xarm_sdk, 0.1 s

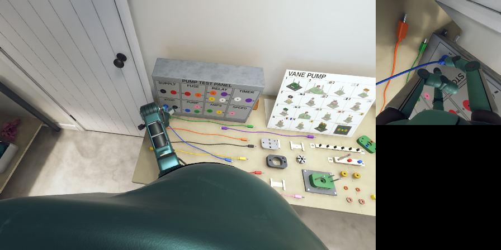R 529 284 940, 77 12 -62, 62 10 78, 35, tips 0 29 106, 21 12 152, -21 12 152. Base. Head 18 61. Camera 93 21 1688, 47 15 -87, 32 -95 0
arm.set_servo_cartesian([529.3, 284.0, 939.6, 128.6, 0.1, 99.2])
arm.set_gripper_position(200)
arm.move_thumb(0.0, 29.4, 106.3)
arm.move_index(20.6, 11.9, 152.3)
arm.move_middle(-20.5, 11.9, 152.1)
base.move(0.0, 0.0, 0.0)
head.move(18.4, 60.5)

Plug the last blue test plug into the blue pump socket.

arm.set_servo_cartesian([510.0, 263.3, 952.1, 128.6, 0.1, 93.8])
arm.set_gripper_position(196)
arm.move_thumb(0.0, 29.3, 105.8)
arm.move_index(20.7, 11.5, 152.3)
arm.move_middle(-20.1, 12.3, 152.1)
base.move(-0.1, 0.0, 0.0)
head.move(18.3, 60.5)
